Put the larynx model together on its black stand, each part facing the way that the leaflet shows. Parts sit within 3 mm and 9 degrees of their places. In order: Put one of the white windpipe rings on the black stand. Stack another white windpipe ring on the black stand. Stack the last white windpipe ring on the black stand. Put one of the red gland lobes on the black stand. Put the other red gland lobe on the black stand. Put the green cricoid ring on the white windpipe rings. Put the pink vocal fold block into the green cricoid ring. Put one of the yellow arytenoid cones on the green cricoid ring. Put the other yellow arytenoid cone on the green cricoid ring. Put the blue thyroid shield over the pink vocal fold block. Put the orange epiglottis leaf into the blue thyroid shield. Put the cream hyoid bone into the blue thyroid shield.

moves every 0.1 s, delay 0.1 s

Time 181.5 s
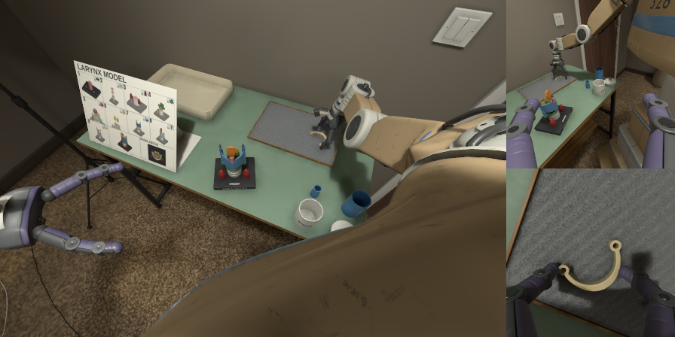C557 R570661392482598501503499600074t500452646i500543647e566584327 L443582285592528529529504404126t500575646i500426647e381575212

R500483499t500516499i500478497
R498470500500503500500t500516499
R493466505500513500500
R488468511500523500500
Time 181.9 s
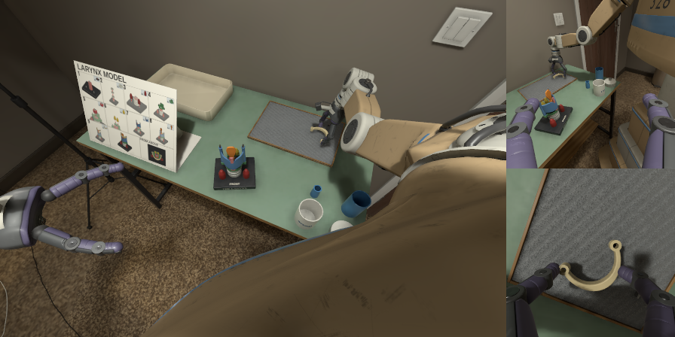C557 R570653392483598502506499600072t500453646i500542647e565586325 L443582285592528529529504404126t500575646i500426647e381575212

R484471515500530500500
R483473516499532500500
R483474515499533500500
R482475513500533500500
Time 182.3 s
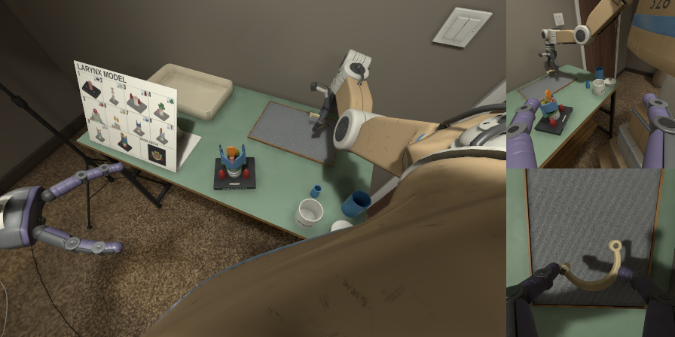C557 R564642399485599508547500588072t500453646i500542647e560584327 L443582285592528529529504404126t500575646i500426647e381575212

R481475511501532500500
R481475510500532500500
R480475508500532500500
R480475506500532500500
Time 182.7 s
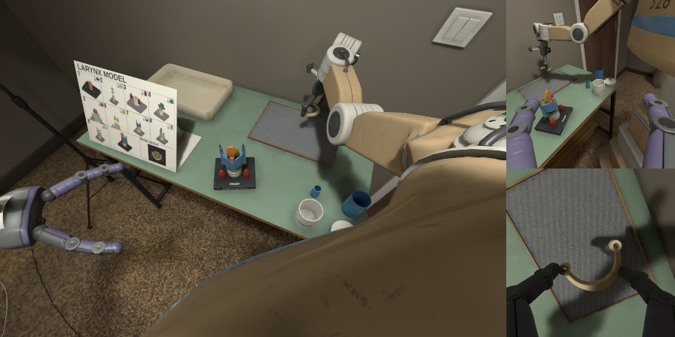C557 R556632404490599514582500558072t500453646i500542647e556581330 L443582285592528529529504404126t500575646i500426647e381575212

R479474504500533500500
R480475502500533500500
R478474500500533500500
R478475499499532500500
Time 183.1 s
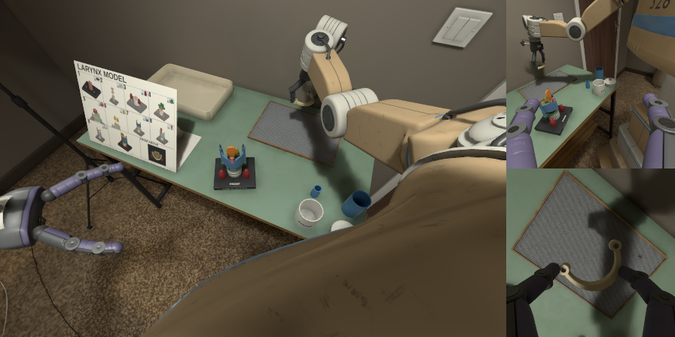C557 R548623407498598517599500514072t500453646i500542647e552576333 L443582285592528529529504404126t500575646i500426647e381575212

R478474497499533500500
R477474495500533500500
R477475493500532500500
R477475492500531500500
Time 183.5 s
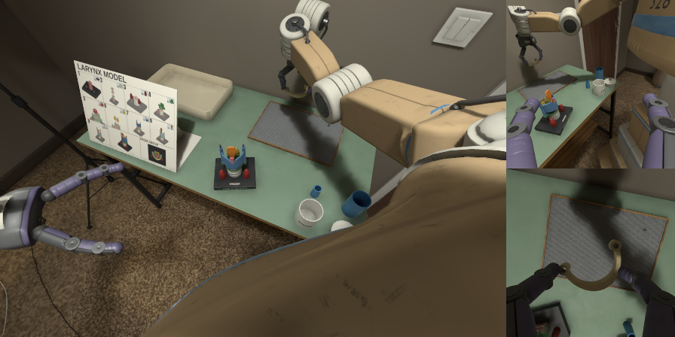C557 R538613406506598516595500468072t500453646i500542647e546567337 L443582285592528529529504404126t500575646i500426647e382575212

R480478492499527500500
R485482493499521500500
R492490494500512500500
R498495496
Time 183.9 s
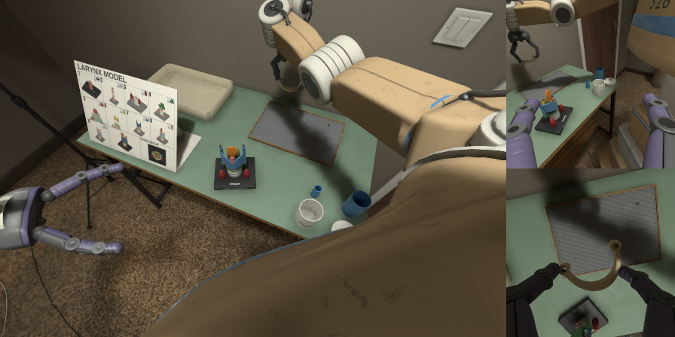C557 R531605404511599513578499437072t500453646i500542647e538556339 L443582285592527529529504404126t500575646i500426647e382575212

hold
hold
hold
hold
R502498496
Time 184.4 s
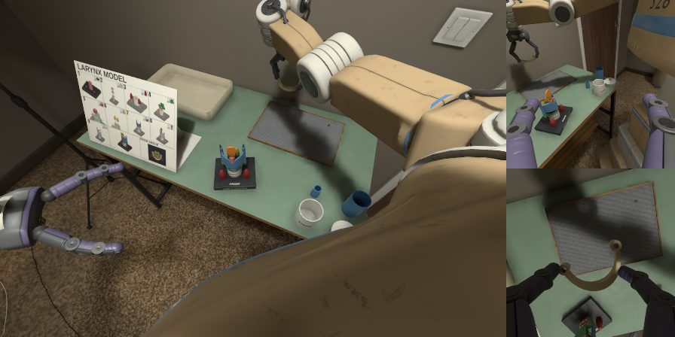C557 R530605404512598513577499436072t500453646i500542647e536555338 L443582285592528529529504404126t500575646i500426647e382575211

hold
hold
hold
B498502502
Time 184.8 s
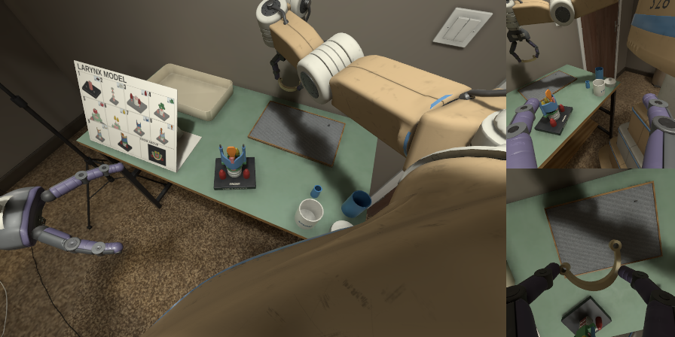C557 R531605404512598513577499436072t500453646i500542647e537555338 L443582285592528529529504404126t500575646i500426647e382575211

B492508507
R501498496 B482516516
B472524524
B464531531
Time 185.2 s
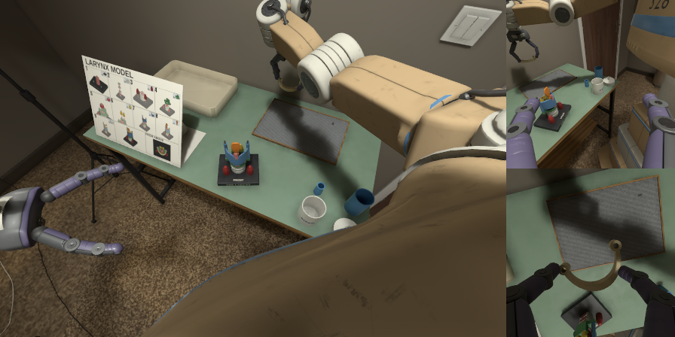C558 R531606403511599512577499436072t500453646i500542647e538555338 L443582284592528529529504404126t500575646i500426647e381575212

B458536536
B455539539
B454540540
B453540540
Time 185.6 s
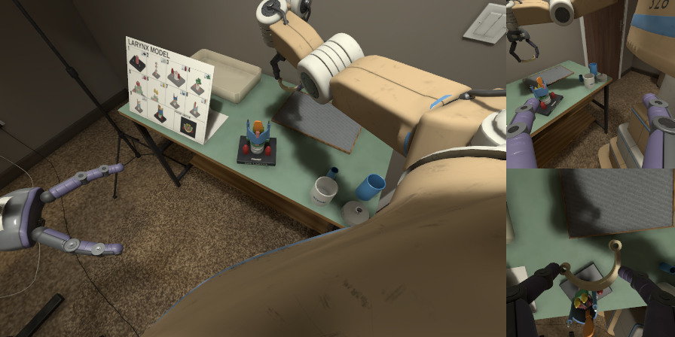C557 R531605403512598513577499436072t500453646i500542647e539555341 L443582285592528529529504404126t500575646i500426647e382575216

B457536537
B464531532
B471525526
B480518517
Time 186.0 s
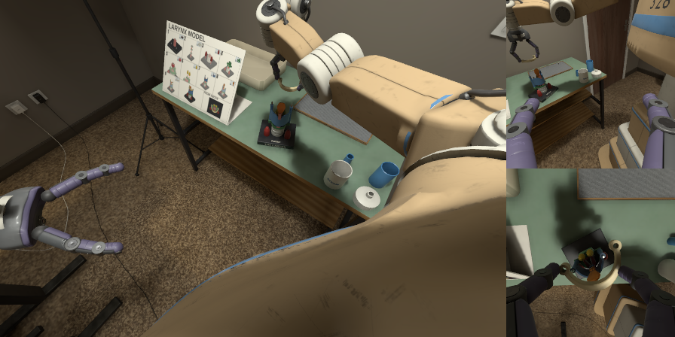C557 R531605404512598513577499436072t500453646i500542647e538555342 L443582286592527529529505404126t500575646i500426647e382575216

B489510509
hold
hold
hold
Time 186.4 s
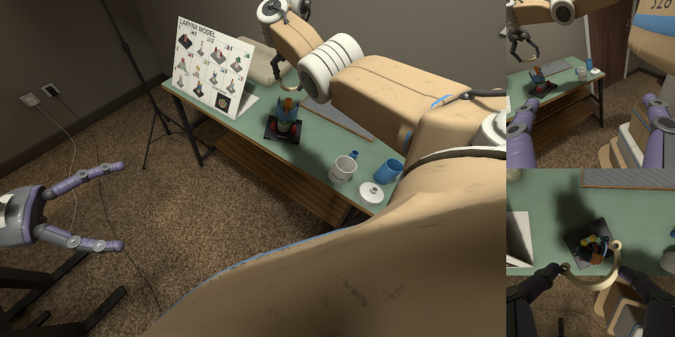C557 R531605404512598513577499436072t500453646i500542647e537555339 L443582286592527529529504404126t500575646i500426647e382575213

hold
hold
hold
hold
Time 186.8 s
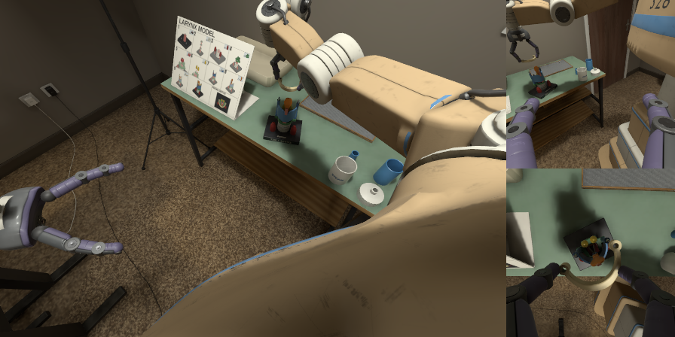C557 R531605404512598513577499436072t500453646i500542647e537555339 L443582285592528529529504404126t500575646i500426647e382575212

hold
R504513498499501501500
R505526498
R505533497
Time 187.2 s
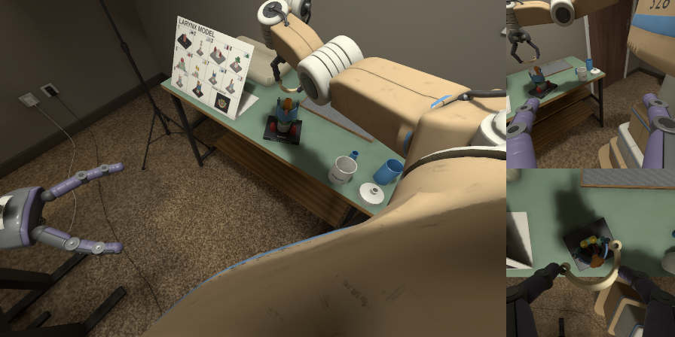C557 R531609404511599512576499435072t500453646i500542647e537556338 L443582285592527529529504404126t500575646i500426647e382575212

R503528498
R501517498
hold
R501499498
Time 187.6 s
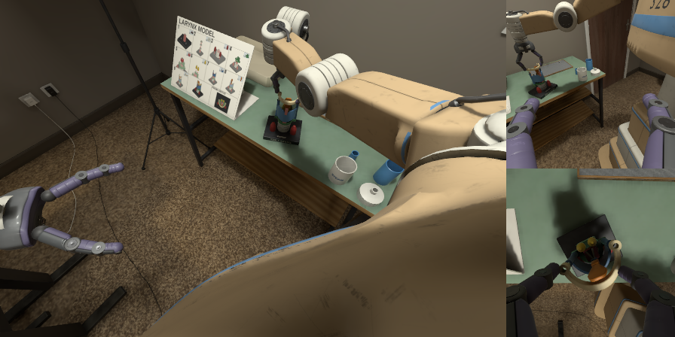C557 R532619404511599512576499435072t500453646i500542647e537562336 L443582285592528529529504404126t500575646i500426647e382575211

hold
hold
R501500497
R501501497499500500500
R501503497
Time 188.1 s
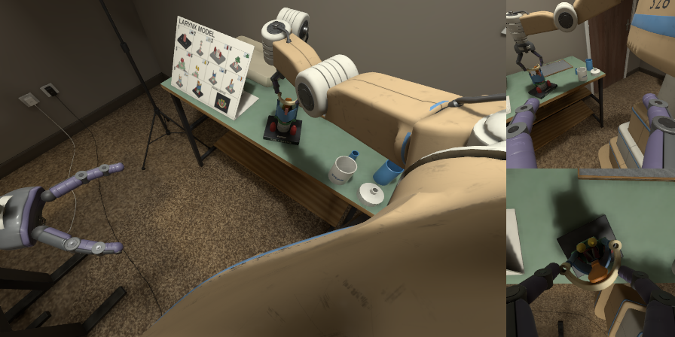C557 R532620404511599512576499435072t500453646i500542647e537562336 L443582285592528529529504404126t500575646i500426647e382575212

R501503497
R501504497
R501504498
R501505498
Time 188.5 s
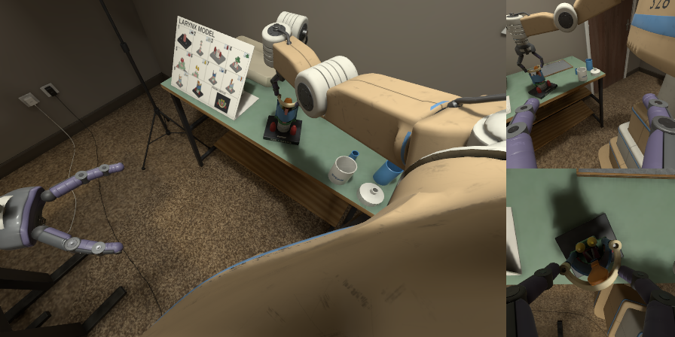C557 R532622403511599511576499435072t500453646i500542647e536562336 L443582285592527529529504404126t500575646i500426647e382575212

R501504498
R501503497
hold
hold
